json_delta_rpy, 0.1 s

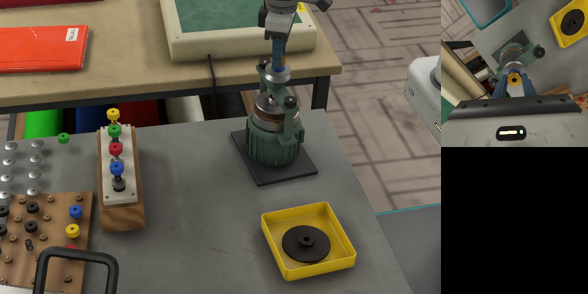R 551 35 270, 0 0 -100, 44 90 0, 31. Base. Camera 920 1184 1020, -16 -75 -64, -98 21 0

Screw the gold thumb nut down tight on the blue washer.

{"arm": {"rotation": {"roll": 0.0, "pitch": 0.0, "yaw": -12.7}, "grip": 0.00}}
